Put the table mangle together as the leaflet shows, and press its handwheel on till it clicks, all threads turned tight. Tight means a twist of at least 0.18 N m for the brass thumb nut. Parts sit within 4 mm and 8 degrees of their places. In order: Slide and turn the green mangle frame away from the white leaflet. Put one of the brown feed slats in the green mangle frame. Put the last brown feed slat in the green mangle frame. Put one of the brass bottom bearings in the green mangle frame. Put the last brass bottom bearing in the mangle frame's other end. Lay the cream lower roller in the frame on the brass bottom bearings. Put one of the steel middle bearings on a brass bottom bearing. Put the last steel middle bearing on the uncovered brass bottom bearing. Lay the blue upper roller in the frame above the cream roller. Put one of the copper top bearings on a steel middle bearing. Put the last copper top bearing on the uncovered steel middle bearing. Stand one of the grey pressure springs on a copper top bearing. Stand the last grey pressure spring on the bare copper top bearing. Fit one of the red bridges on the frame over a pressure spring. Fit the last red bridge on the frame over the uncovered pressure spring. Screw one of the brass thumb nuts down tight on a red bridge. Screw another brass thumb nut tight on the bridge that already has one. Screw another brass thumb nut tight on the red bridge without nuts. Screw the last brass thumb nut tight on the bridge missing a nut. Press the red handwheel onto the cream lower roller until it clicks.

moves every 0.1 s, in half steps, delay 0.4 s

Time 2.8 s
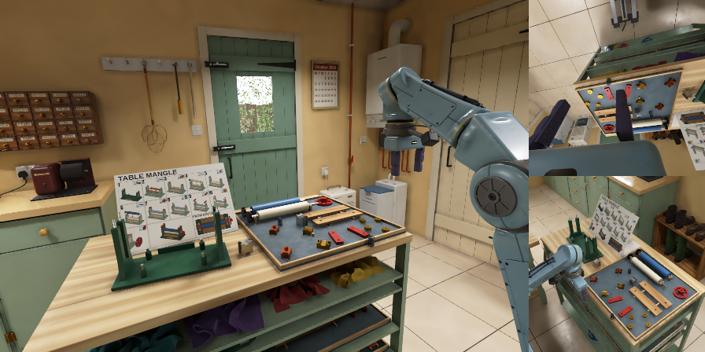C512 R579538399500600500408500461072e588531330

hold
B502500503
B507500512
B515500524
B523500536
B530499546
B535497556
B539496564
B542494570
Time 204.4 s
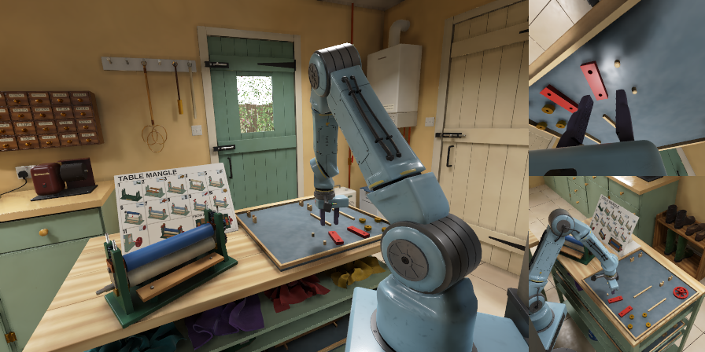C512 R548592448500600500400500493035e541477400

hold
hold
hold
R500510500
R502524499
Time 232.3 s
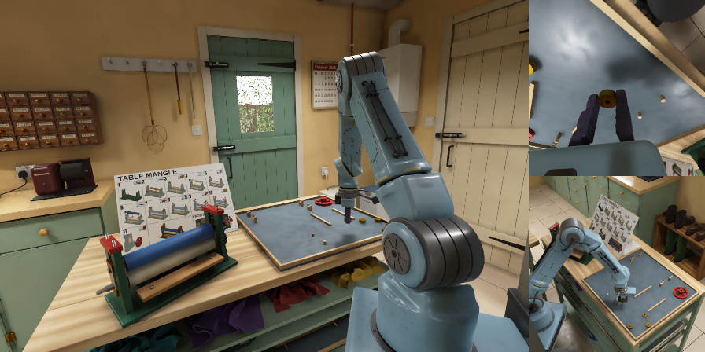C512 R560591452501600500468501405024e552476402

R406466473500490500500
R404466473500490500500
R406468471500490500500
R406468471498488501500
R408468472498488501500
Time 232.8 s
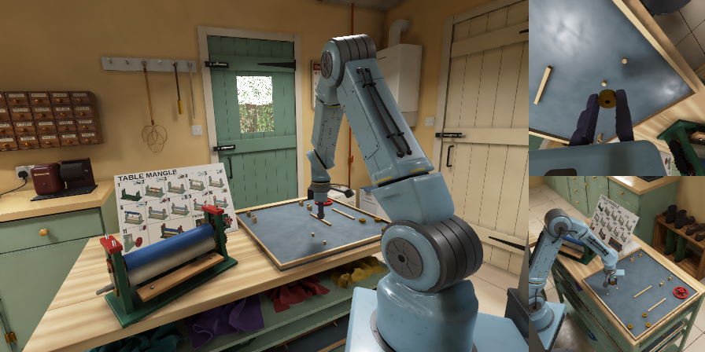C512 R536582445500600500476500403024e542470390

R406466473500490500500
R406468473500490500500
R404468473500490500500
R406468473501490502500
R408466470501490502500
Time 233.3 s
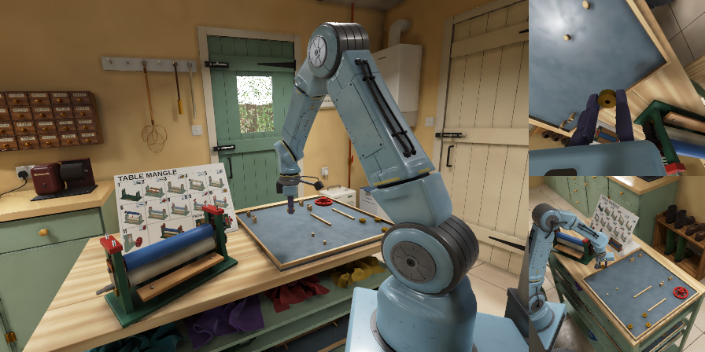C512 R510573437500600500486500401024e534468381

R406466471500492500500
R406468473500492500500
R408470472500492500500e459514486
R412474473500494500500
R424480476500496500500
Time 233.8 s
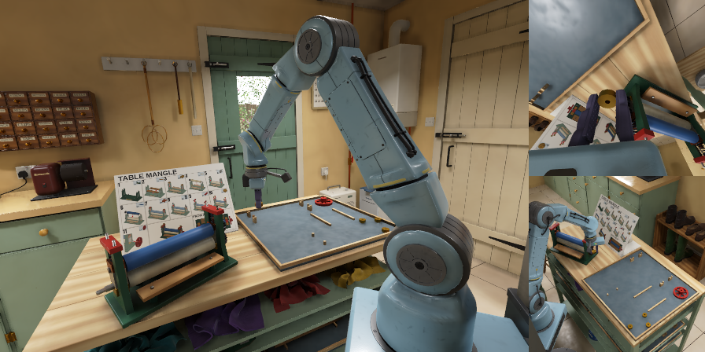C512 R482563428500600500496500400024e526469375

R448490484
R466498490
R484502496
hold
hold
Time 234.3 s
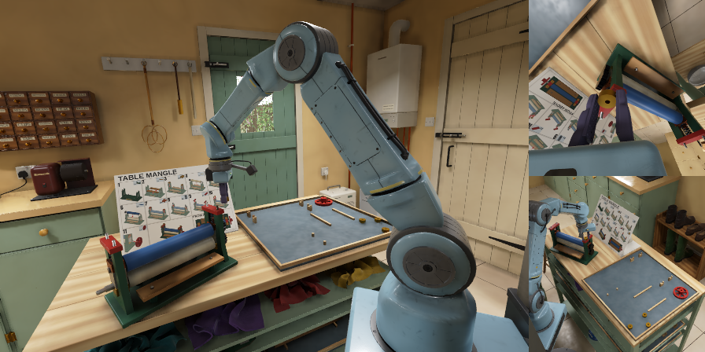C512 R461557422500600500501500400024e517473373

hold
hold
hold
R501504502
R501508502499500502500
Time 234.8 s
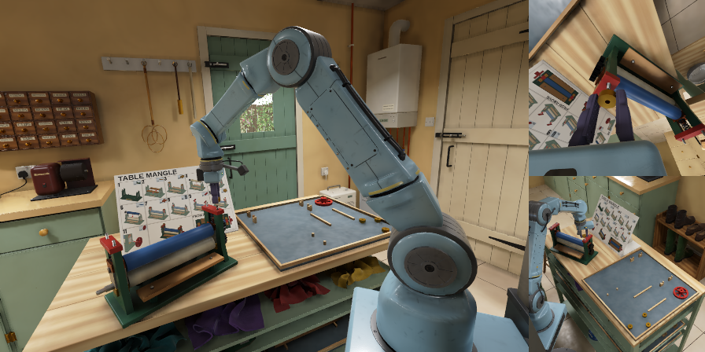C512 R459557421500600500501500400024e516473373

R502512501
R502510499
R500510500
R500510500
R500512500
R500510500
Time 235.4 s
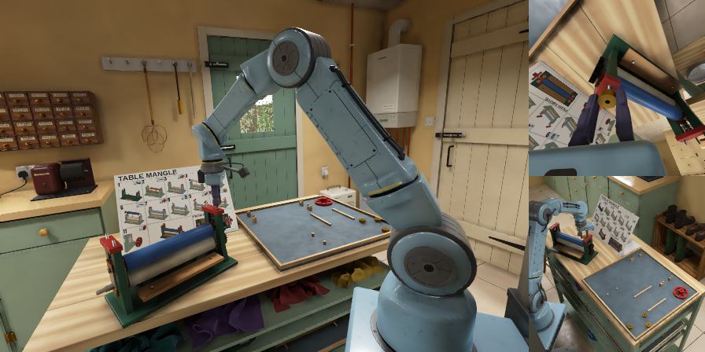C512 R459559421499600499501499400024e515474374

R500508500
R500506500
hold
R500500500
hold
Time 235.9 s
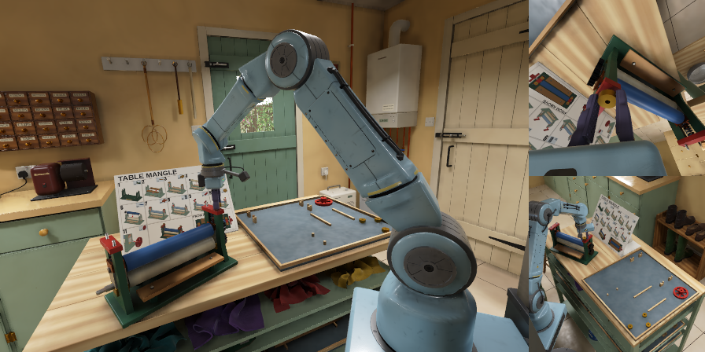C512 R459561421499600500501500400024e515474374

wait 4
R498500501499512498500
R496500501501526498500
R496500501501530498500
R496500501500530500500
R496500501500530500500
R496500501500530500500
R496500501500532500500
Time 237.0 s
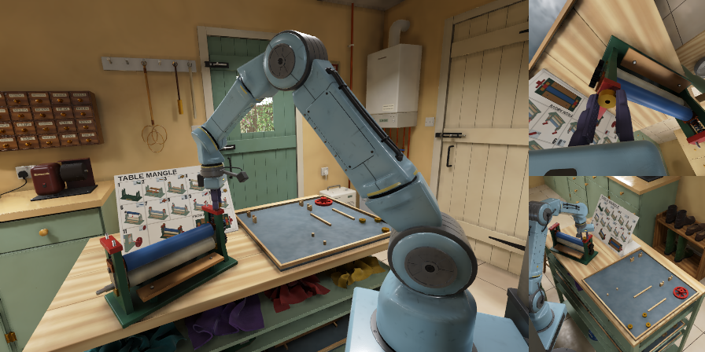C512 R458561421500600500486500401024e513475373

R497500503500532500500
R497500503500530500500
R495500503502526499510
R490502511502516499500
R484502519500506500500
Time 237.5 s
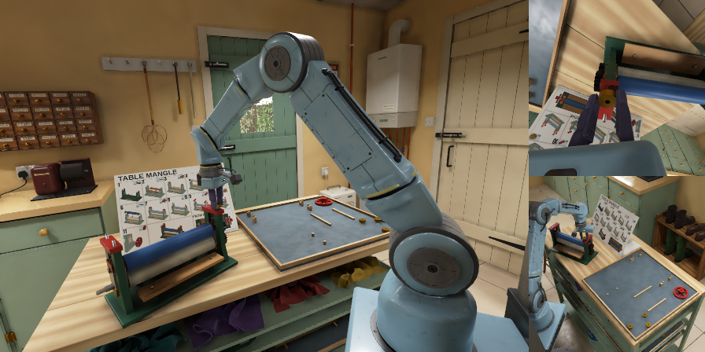C512 R457561422500600499455499411024e511476372

R488502526
R498502532
R510502532
R520502528
R523500519
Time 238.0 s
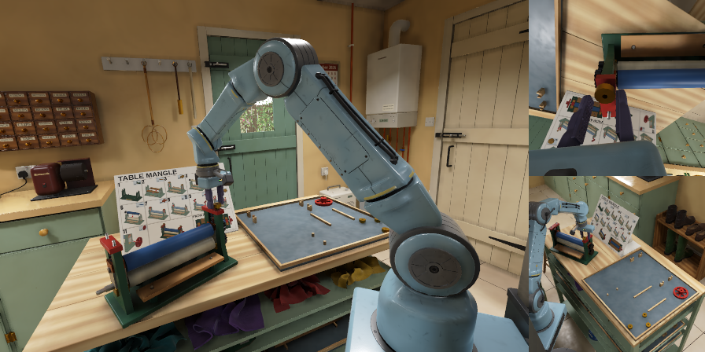C512 R454562425500600500446499416034e508478373

R525500510
R531500498
R528500489
R525500483
R522500480
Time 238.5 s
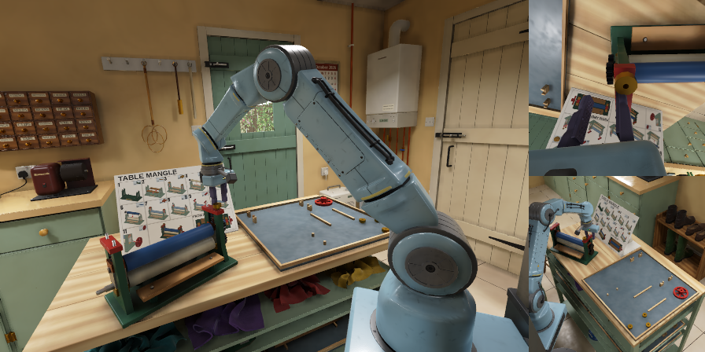C512 R458562431499600500446500416034e510478376

R514500476
R505500472
R492500471
R485500473
R478500481
